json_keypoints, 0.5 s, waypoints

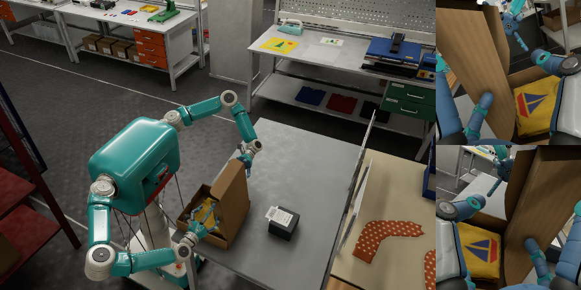R 460 -101 1028, 3 100 -1, 93 -4 -36, 68, tips 0 -42 123, 96 0 108, 0 40 123, -93 0 111. L 467 161 1026, -2 -100 -1, -93 1 38, 65, tips 0 42 123, 96 0 108, 0 -36 122, -96 0 108. Base. Camera 892 -790 2131, -36 66 -66, 89 46 -3
{"right": {"points": [455.8, -221.3, 1029.2, 418.6, -99.9, 1043.4, 500.8, -103.0, 1011.8], "thumb": [0.0, -41.9, 123.2], "index": [96.3, 0.0, 108.5], "middle": [0.0, 39.6, 122.8], "ring": [-93.1, 0.0, 111.3]}, "left": {"points": [469.6, 280.7, 1028.0, 427.6, 161.3, 1042.3, 506.2, 160.1, 1010.3], "thumb": [0.0, 41.8, 123.1], "index": [96.5, 0.0, 108.3], "middle": [0.0, -36.4, 122.1], "ring": [-96.3, 0.0, 108.1]}, "base": [0.0, 0.0, 0.000]}

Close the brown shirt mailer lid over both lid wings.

{"right": {"points": [451.5, -220.3, 1010.0, 396.7, -105.1, 1025.8, 484.6, -96.6, 998.4], "thumb": [0.0, -42.5, 123.2], "index": [95.9, 0.0, 108.3], "middle": [0.0, 44.3, 123.8], "ring": [-95.8, 0.0, 108.6]}, "left": {"points": [464.3, 279.8, 1008.9, 404.1, 167.5, 1026.6, 491.7, 154.6, 997.3], "thumb": [0.0, 41.9, 123.1], "index": [96.0, 0.0, 109.0], "middle": [0.0, -45.2, 124.6], "ring": [-96.3, 0.0, 108.0]}, "base": [-0.2, 0.0, 0.000]}
